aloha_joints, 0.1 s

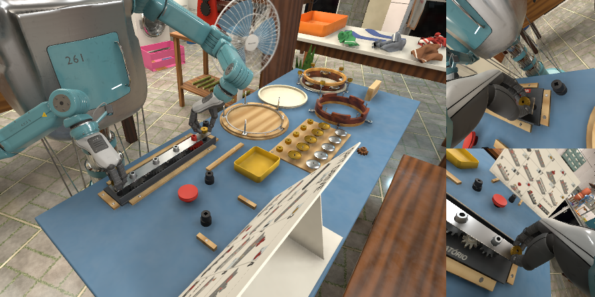R joints 5 21 -43 134 -14 -96 51, 342 -123 58, 0 1 -100, 99 -12 0, 16, tips 14 30 124, 25 60 125, 7 62 125. L joints 44 46 -54 98 94 -94 -96, 346 218 56, 0 0 -100, 74 68 0, 16, tips 15 -31 124, 24 -62 125, 6 -63 125. Torso joints 355. Base. Camera 883 -347 560, -50 62 -60, 77 63 1
[0.763, 0.806, -0.936, 1.714, 1.634, -1.632, -1.669, 0.17, 0.015, -0.031, 0.124, 0.024, -0.062, 0.125, 0.006, -0.063, 0.125, 0.093, 0.366, -0.753, 2.332, -0.248, -1.674, 0.888, 0.17, 0.014, 0.030, 0.124, 0.025, 0.060, 0.125, 0.007, 0.062, 0.125, 0.355, 0.000, 0.000, 0.000]

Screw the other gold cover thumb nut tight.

[0.819, 0.749, -0.989, 1.679, 1.612, -1.745, -1.807, 0.02, 0.017, -0.059, 0.113, 0.021, -0.050, 0.121, 0.006, -0.050, 0.120, 0.088, 0.258, -0.769, 2.288, -0.404, -1.796, 0.983, 0.01, 0.020, 0.057, 0.114, 0.022, 0.047, 0.120, 0.006, 0.050, 0.120, 0.356, 0.000, 0.000, 0.000]
